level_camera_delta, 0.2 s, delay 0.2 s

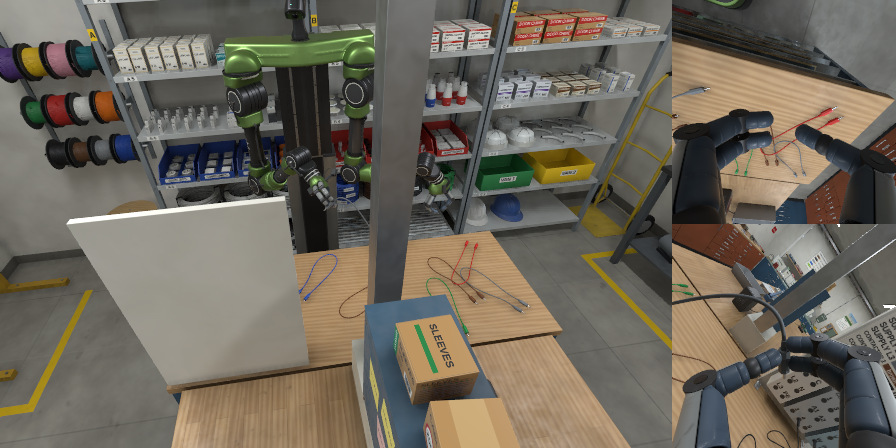R -40 736 1023, 40 11 -91, -45 -84 -30, 4, tips 0 -11 127, 12 10 130, -12 11 131. L 409 962 1263, 6 97 -22, 96 0 29, 21, tips 0 20 129, 12 -19 131, -12 -19 131. Base. Camera 1113, -2 63 78, 100 3 0

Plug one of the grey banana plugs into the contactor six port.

R375505444448488566496t500509495i500492496m500491495 L500500500500500500499t500500500i500500500m500499500 B500500500
